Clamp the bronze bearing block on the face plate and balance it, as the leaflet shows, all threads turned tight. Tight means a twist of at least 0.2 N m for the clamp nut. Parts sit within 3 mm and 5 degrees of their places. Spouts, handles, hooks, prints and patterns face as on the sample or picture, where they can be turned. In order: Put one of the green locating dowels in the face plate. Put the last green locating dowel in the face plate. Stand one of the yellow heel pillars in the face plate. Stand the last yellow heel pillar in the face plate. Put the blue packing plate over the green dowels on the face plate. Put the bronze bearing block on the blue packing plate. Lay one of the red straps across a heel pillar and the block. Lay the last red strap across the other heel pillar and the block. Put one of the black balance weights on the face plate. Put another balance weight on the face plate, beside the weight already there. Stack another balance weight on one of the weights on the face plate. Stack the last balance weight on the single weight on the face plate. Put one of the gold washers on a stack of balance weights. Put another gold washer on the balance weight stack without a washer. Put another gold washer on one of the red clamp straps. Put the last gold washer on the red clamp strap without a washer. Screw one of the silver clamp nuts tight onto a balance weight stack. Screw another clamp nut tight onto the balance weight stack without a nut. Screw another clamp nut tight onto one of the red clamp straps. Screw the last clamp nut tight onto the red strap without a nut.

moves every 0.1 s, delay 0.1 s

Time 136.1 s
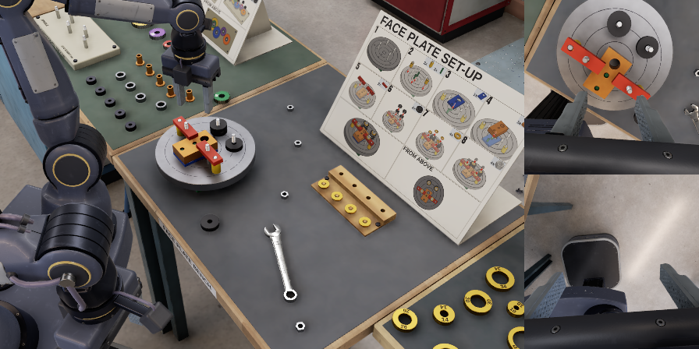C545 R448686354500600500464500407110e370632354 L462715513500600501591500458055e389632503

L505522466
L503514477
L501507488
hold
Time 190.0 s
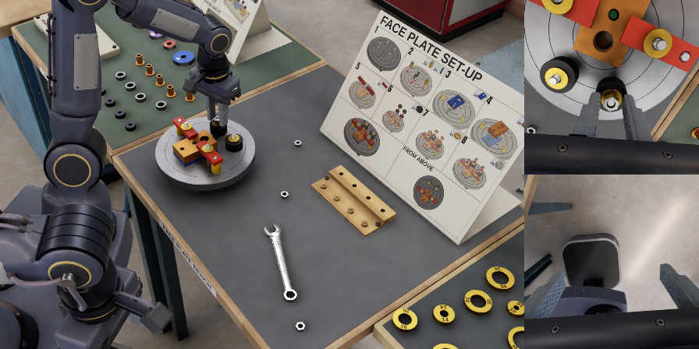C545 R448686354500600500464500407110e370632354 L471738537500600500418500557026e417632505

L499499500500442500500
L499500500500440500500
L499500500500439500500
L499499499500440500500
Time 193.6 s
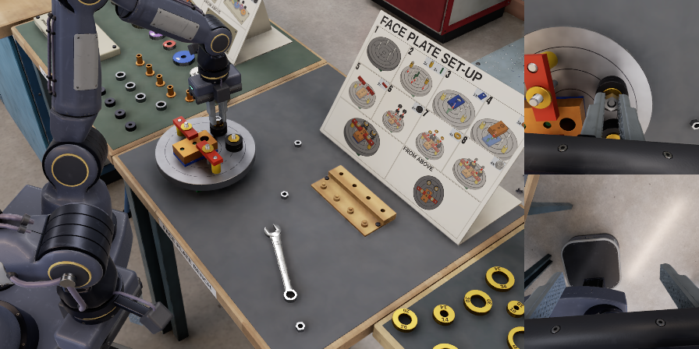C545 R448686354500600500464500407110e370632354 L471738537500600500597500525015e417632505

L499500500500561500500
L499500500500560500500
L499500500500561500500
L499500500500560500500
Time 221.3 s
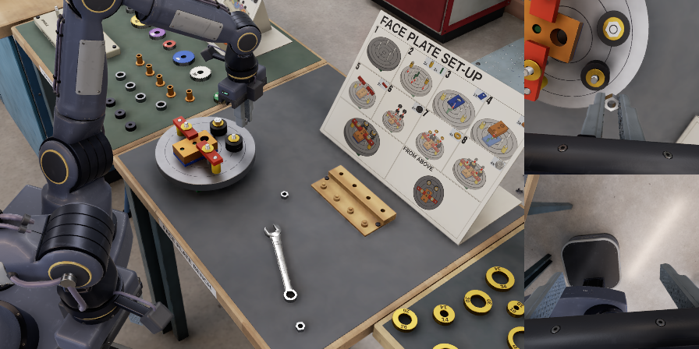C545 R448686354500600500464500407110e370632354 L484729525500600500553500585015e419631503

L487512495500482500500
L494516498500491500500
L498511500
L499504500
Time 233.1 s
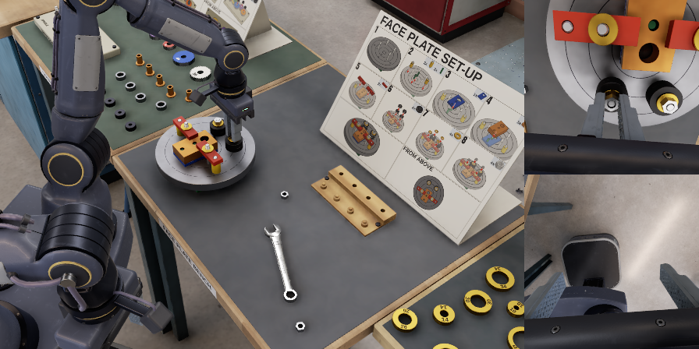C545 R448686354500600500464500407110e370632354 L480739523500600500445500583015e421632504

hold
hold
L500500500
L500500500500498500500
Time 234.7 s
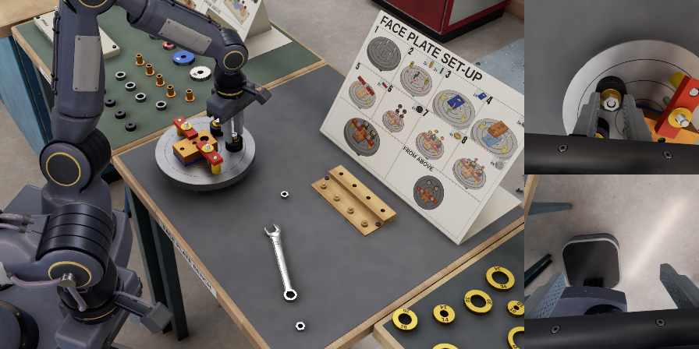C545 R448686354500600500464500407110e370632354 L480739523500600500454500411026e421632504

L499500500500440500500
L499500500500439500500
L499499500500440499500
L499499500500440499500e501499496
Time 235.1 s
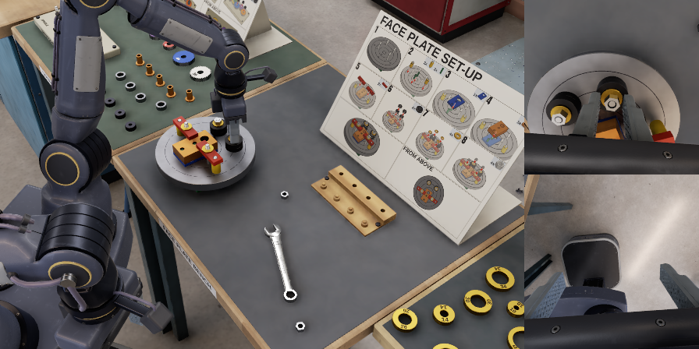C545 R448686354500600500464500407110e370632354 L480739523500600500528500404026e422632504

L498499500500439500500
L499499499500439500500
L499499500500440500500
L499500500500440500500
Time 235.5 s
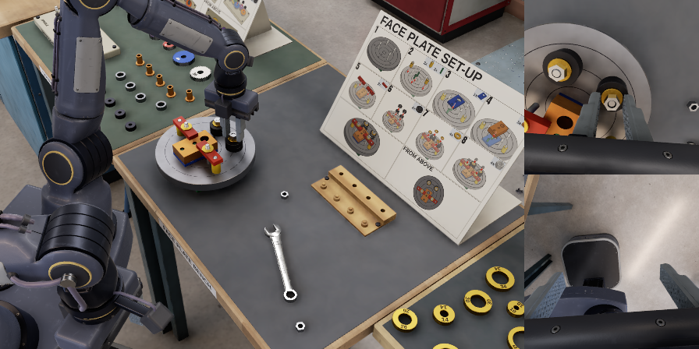C545 R448686354500600500464500407110e370632354 L480739523500600500596500471026e422632502

L499499500500439499500
L499499500500440499500
L498499500500439500500
L499500500500440500500
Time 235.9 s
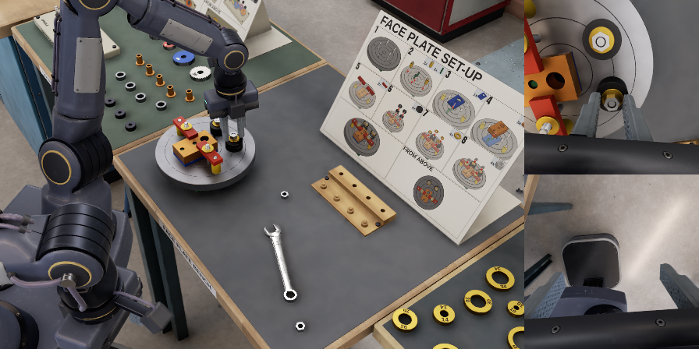C545 R448686354500600500464500407110e370632354 L480739523500600500583500555026e423632501

L499499500500453500500
L499499500500467500474
L499499500500483499500
hold
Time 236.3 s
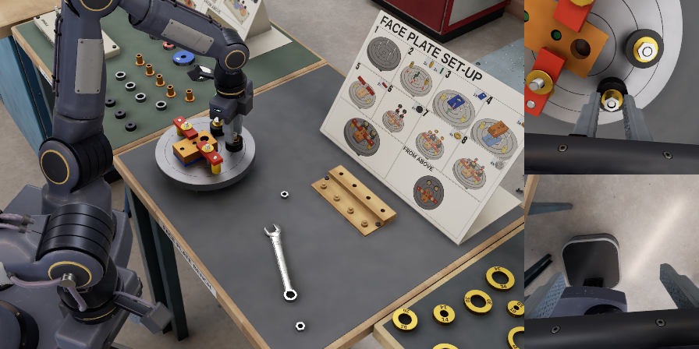C545 R448686354500600500464500407110e370632354 L480739523500600500545500589026e423631501

hold
hold
hold
L499499500500502500500
L499499500500511500500
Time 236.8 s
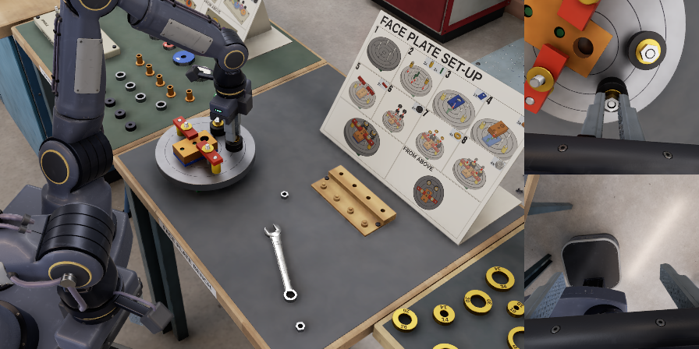C545 R448686354500600500464500407110e370632354 L480739523500600500545500589015e423631501

L499499500500523500500
L499499500500540500500
L499499500500553500500
L499499500500559500500
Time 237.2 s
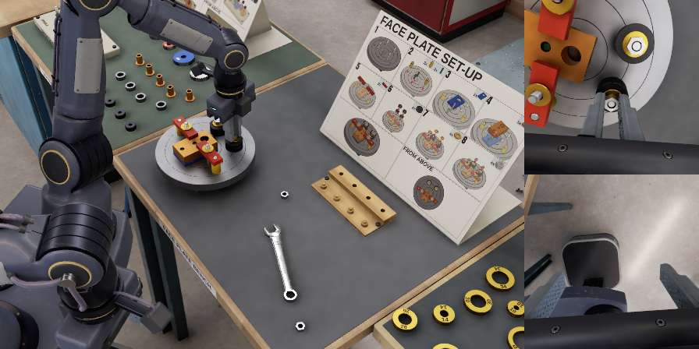C545 R448686354500600500464500407110e370632354 L480739523500600500571500570015e422631502

L499499500500561500500
L499499500500561500500
L498499500500561500500
L498499500500560500500
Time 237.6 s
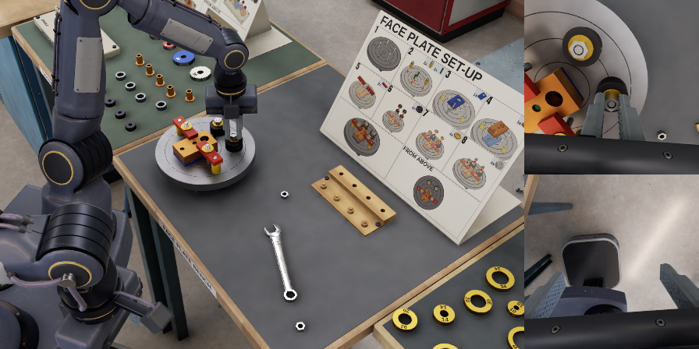C545 R448686354500600500464500407110e370632354 L480739523500600500600500491015e422632502

L498499500500560500500
L498499500500560500500
L498499500500561500500
L498499500500561500500
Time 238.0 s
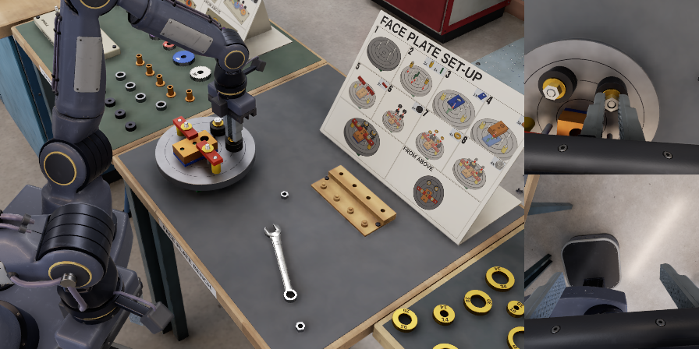C545 R448686354500600500464500407110e370632354 L480739523500600500557500418015e422632503

L498499500500560500500
L498499500500561500500
L498499500500561500500
L498499500500561500500
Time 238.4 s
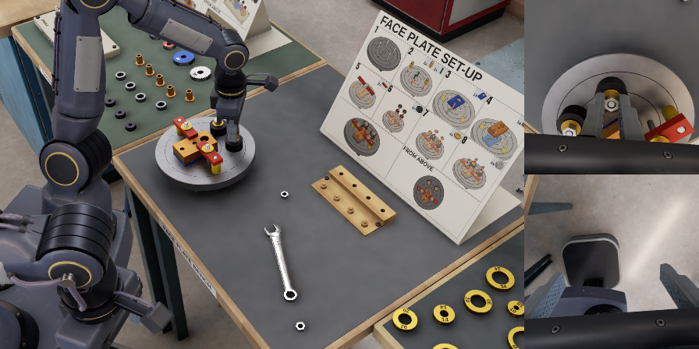C545 R448686354500600500464500407110e370632354 L480739523500600500473500404015e422632503

L498499500500560500500
L498500500500561500500
L498500501500561500500
L498500501500560500500
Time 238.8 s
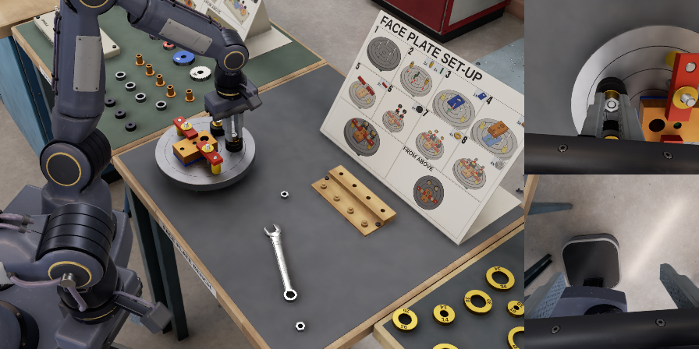C545 R448686354500600500464500407110e370632354 L480739523500600500405500470015e421632504

L498500501500560500500
L498500501500561500500
L499499501500558500500
L499499501500548500500
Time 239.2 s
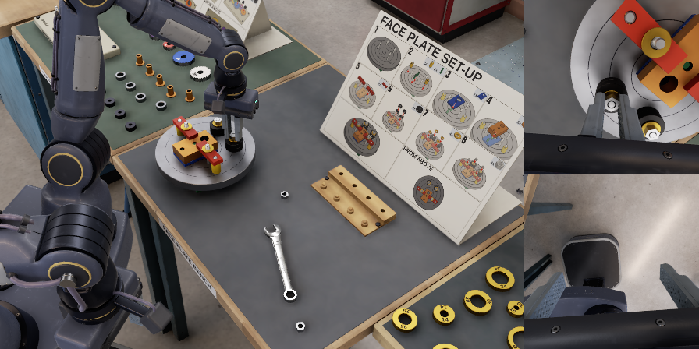C545 R448686354500600500464500407110e370632354 L480739523500600500410500545015e421632504

L499499500500533500500
L499499500500517500500
L499499500500506500500
hold
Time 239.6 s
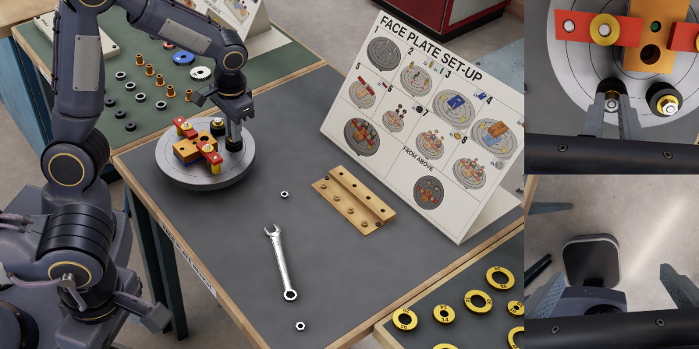C545 R448686354500600500464500407110e370632354 L480739523500600500444500583015e421632505

hold
L499499501500500500511
hold
hold
hold
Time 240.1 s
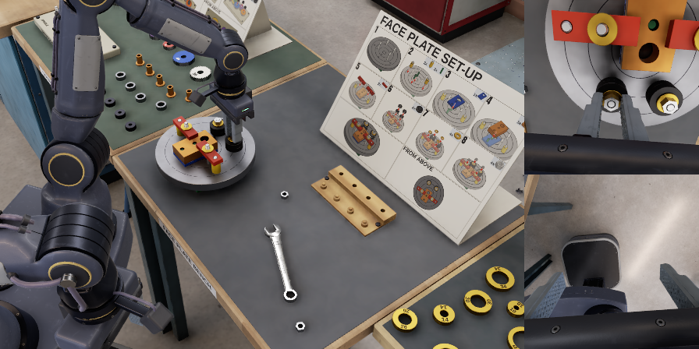C545 R448686354500600500464500407110e370632354 L480739523500600500445500583026e421632505

hold
hold
L499500499500494500500
L499500499500484500500
L498499500500469500500
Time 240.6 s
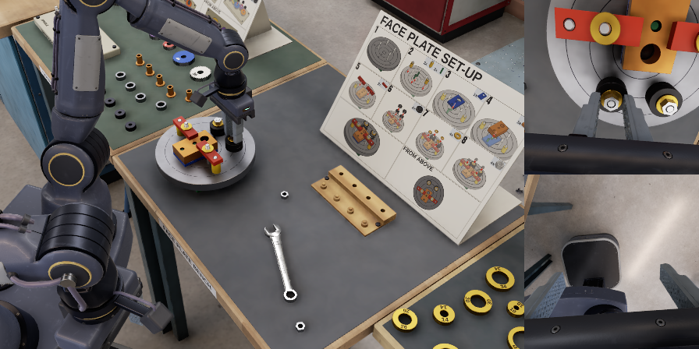C545 R448686354500600500464500407110e370632354 L480739523500600500437500577026e421632504

L498499500500453500500
L499499500500443500500
L499500500500440500500
L499499500500439500500
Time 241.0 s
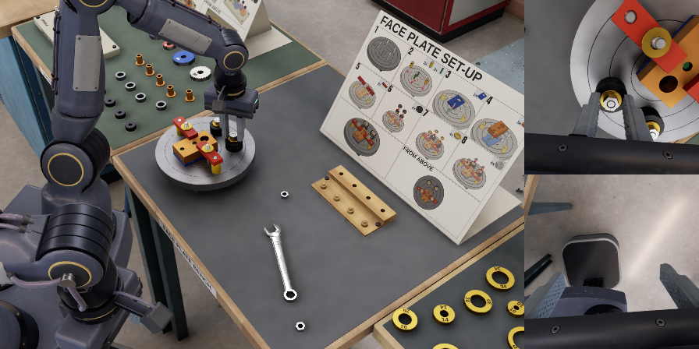C545 R448686354500600500464500407110e370632354 L480739523500600500401500512026e421632504

L499499500500440500500
L499499500500440500500
L499500500500440500500
L499499500500439500500
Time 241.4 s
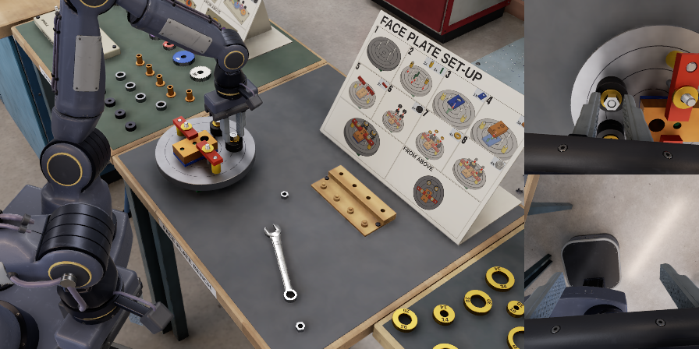C545 R448686354500600500464500407110e370632354 L480739523500600500428500431026e422632504

L498499500500440500500
L499499500500439500500
L499500500500439500500e502499495
L499499500500441500500
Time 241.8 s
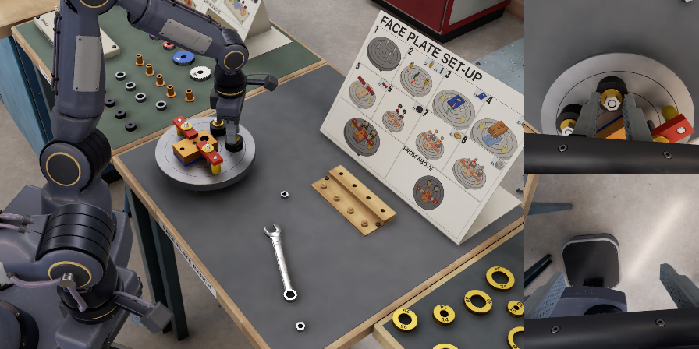C545 R448686354500600500464500407110e370632354 L480739523500600500496500400026e422632504

L499499499500439500500
L498499500500439500500
L499500500500440500500
L499499500500439500500
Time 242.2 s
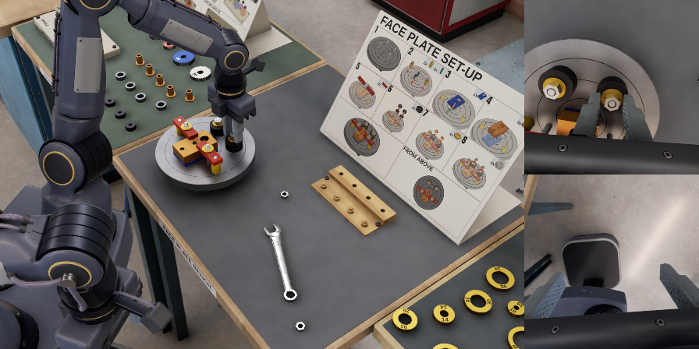C545 R448686354500600500464500407110e370632354 L480739523500600500581500441026e422632502

L499499500500439500500
L499499500501439500500
L499500500501440500500
L499499500500440499500
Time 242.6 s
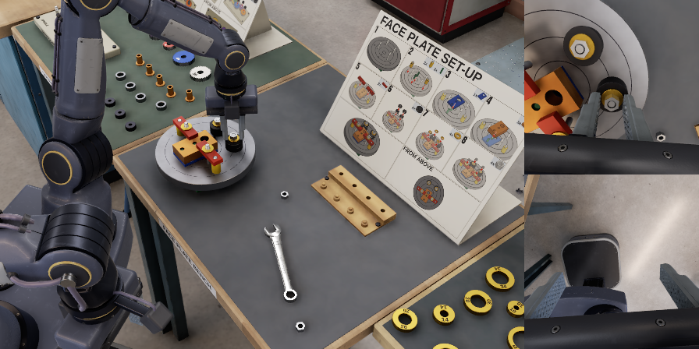C545 R448686354500600500464500407110e370632354 L480739523499600500597500525026e423632502

L499499500500439499500
L498499500500447500500
L499500500500460500500
L499499500500475500474
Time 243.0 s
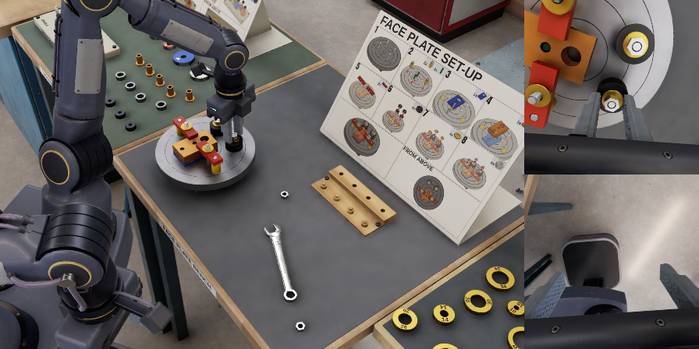C545 R448686354500600500464500407110e370632354 L480739523500600500558500581026e423632501

L499499500500489500500
hold
hold
hold
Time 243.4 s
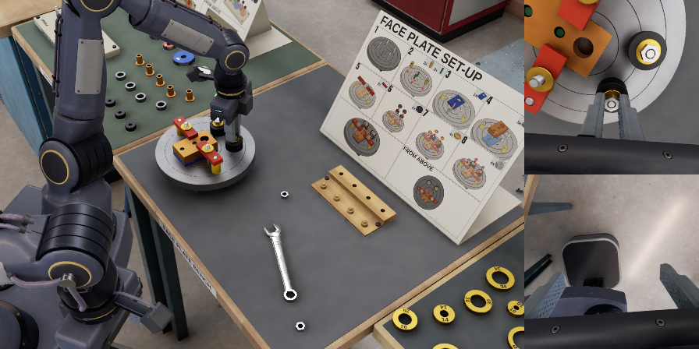C545 R448686354500600500464500407110e370632354 L480739523500600500545500589015e423632501

hold
L499500500500506499500
L499500500500516499500
L499500500500531500500
L499500500500547500500
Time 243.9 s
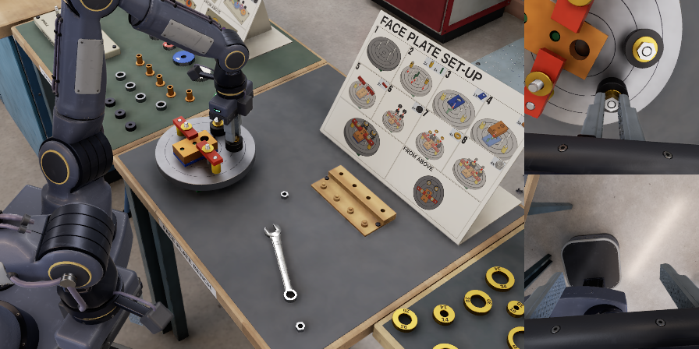C545 R448686354500600500464500407110e370632354 L480739523500600500554500584015e423632501

L499500500500557500500
L499500500500560500500
L499500500500560500500
L499500500500561500500
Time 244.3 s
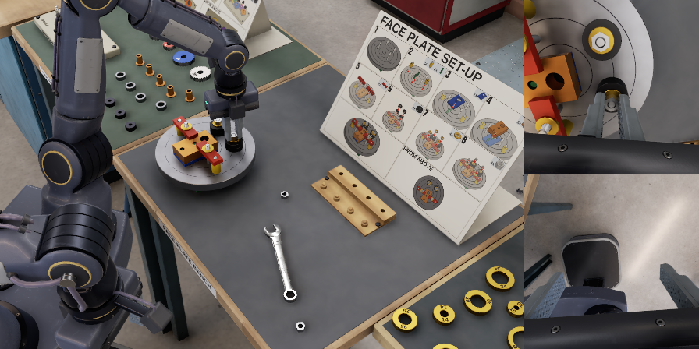C545 R448686354500600500464500407110e370632354 L480739523500600500597500525015e422632502

L498500500500560500500
L498500500500561500500
L498500500500561500500
L498500500500560500500
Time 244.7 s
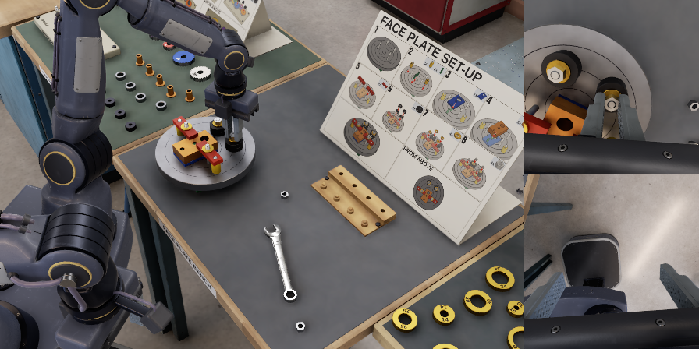C545 R448686354500600500464500407110e370632354 L480739523500600500580500440015e422632503

L498500500500560500500
L498500500500562500500
L498500500500561500500
L498500500500561500500
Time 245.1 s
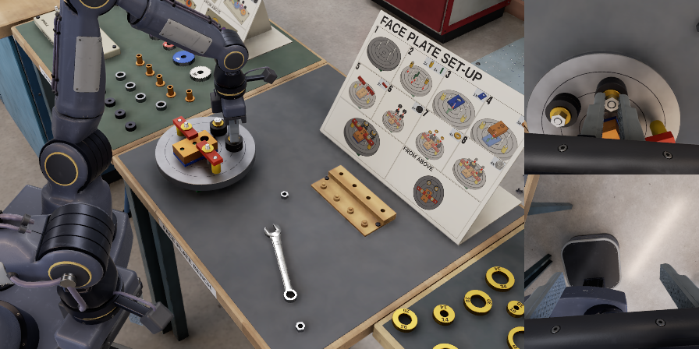C545 R448686354500600500464500407110e370632354 L480739523500600500495500400015e422632504

L498500500500561500500
L498500500500561500500
L498500500500560500500
L498500500500560500500
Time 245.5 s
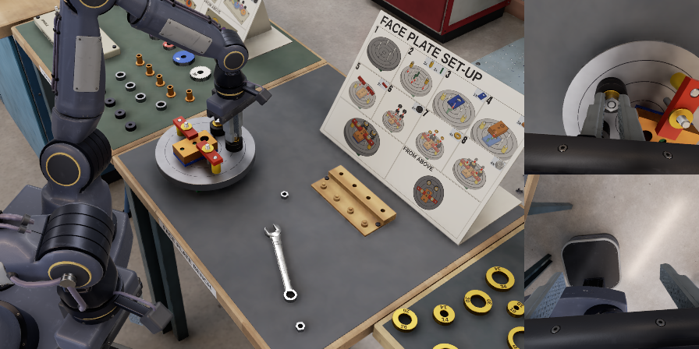C545 R448686354500600500464500407110e370632354 L480739523500600500426500432015e421632504

L498500501501560500500
L498500501501560500500
L498500501500561500500
L498500501500560500500
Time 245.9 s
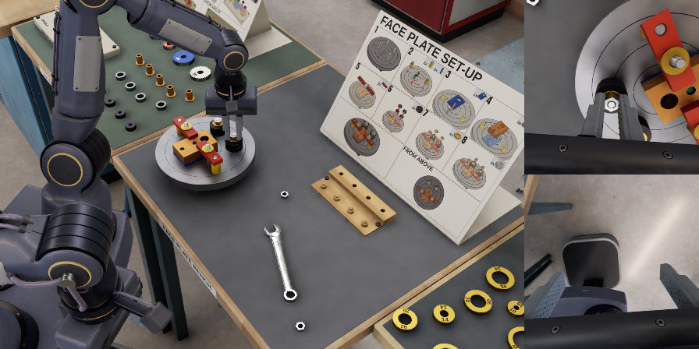C545 R448686354500600500464500407110e370632354 L480739523500600500401500514015e421632504

L499500501500553500500
L499500501500540500500
L499500500500525500500
hold
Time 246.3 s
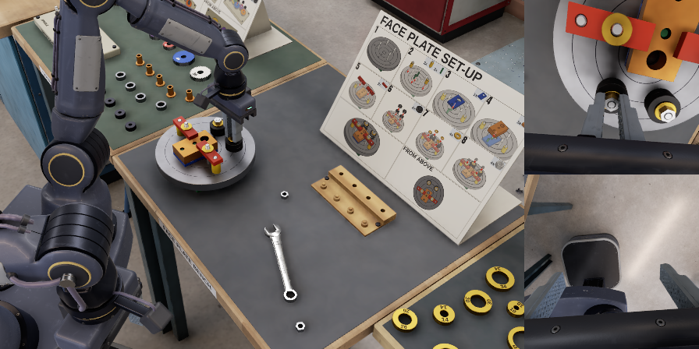C545 R448686354500600500464500407110e370632354 L480739523500600500441500580015e421632505

hold
L499499500500500500500
hold
L499499501500500500511
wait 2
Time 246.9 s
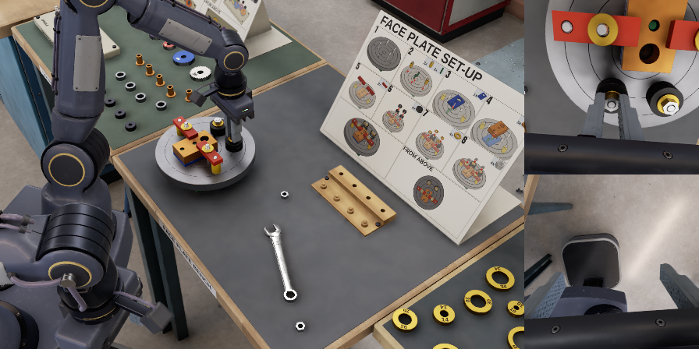C545 R448686354500600500464500407110e370632354 L480739523500600500445500583015e421632505

hold
hold
L499500499
L499500499500493500500
L499499500500481500500
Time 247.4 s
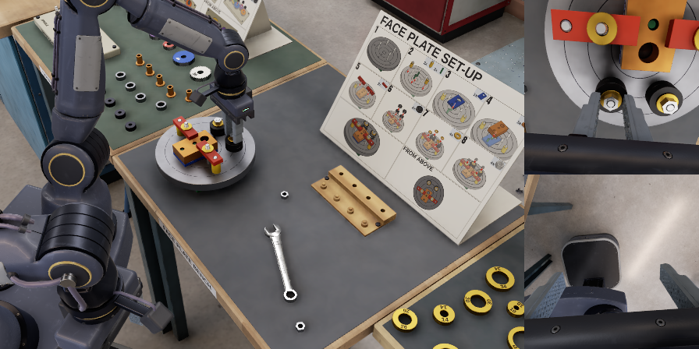C545 R448686354500600500464500407110e370632354 L480739523500600500444500583026e422632505

L498499500500465500500
L498499500501451500500
L499500500501442500500
L499499500500440499500
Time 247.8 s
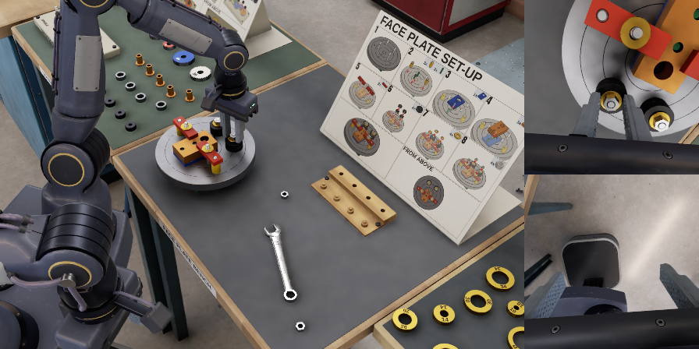C545 R448686354500600500464500407110e370632354 L480739523500600500413500549026e421632504

L499499500500440499500
L499499500500438500500
L499500500500438500500
L499499500500439500500
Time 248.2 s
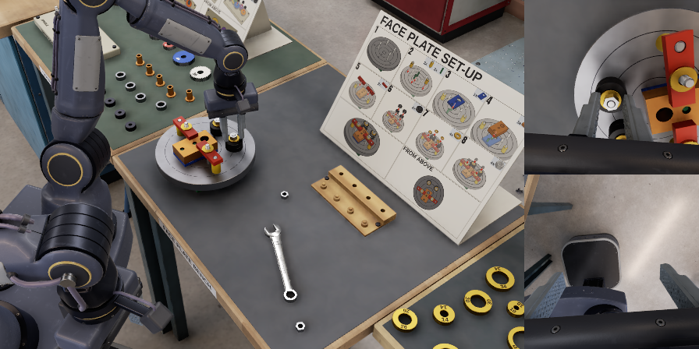C545 R448686354500600500464500407110e370632354 L480739523500600500407500464026e421632504

L499499500500438500500
L499499500500438500500e502499496
L499500500500439500500
L499499499500439500500
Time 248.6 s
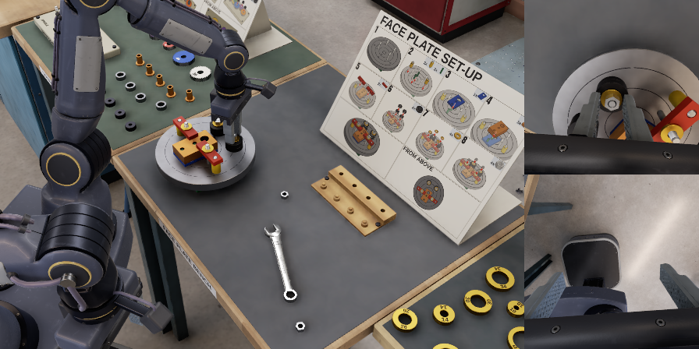C545 R448686354500600500464500407110e370632354 L480739523500600500469500405026e422632503

L498499500500445500500
L498499500500456499500
L499500500500471499474
L499499500500487500500
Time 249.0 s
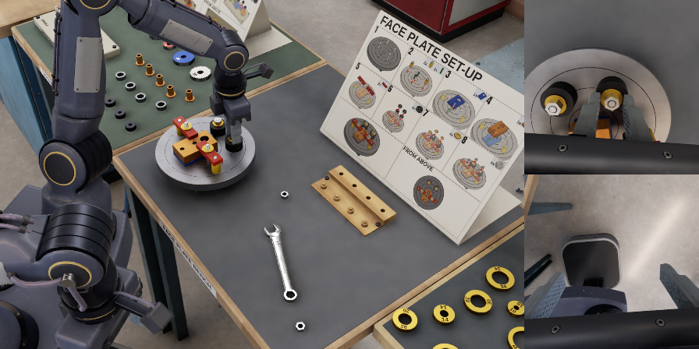C545 R448686354500600500464500407110e370632354 L480739523500600500545500411026e422632503

hold
hold
hold
hold
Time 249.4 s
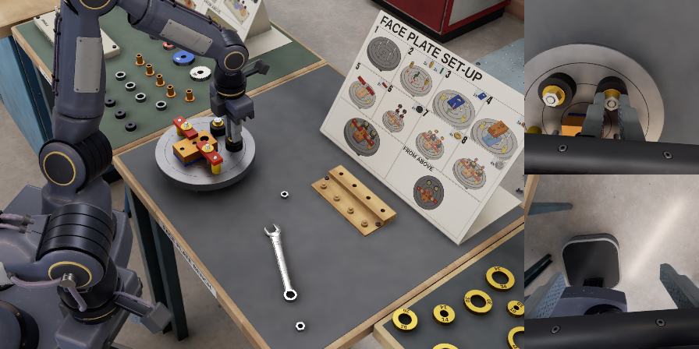C545 R448686354500600500464500407110e370632354 L480739523500600500555500417015e422632503

L499500500500506500500
L499500500500516500500
L499500500500530500500
L499500500500544500500
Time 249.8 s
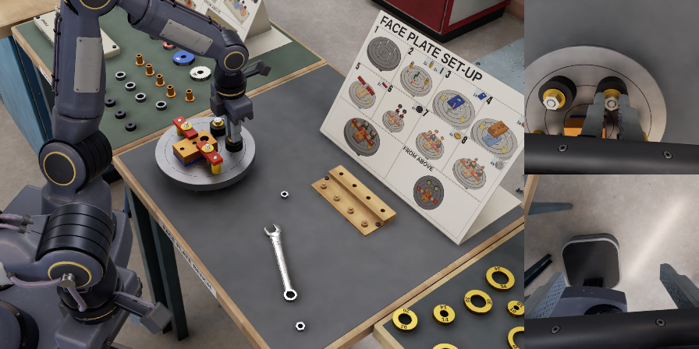C545 R448686354500600500464500407110e370632354 L480739523500600500546500411015e422632503

L499500500500553500500
L499500500500556500500
L499500500500558500500
L499500500500561500500
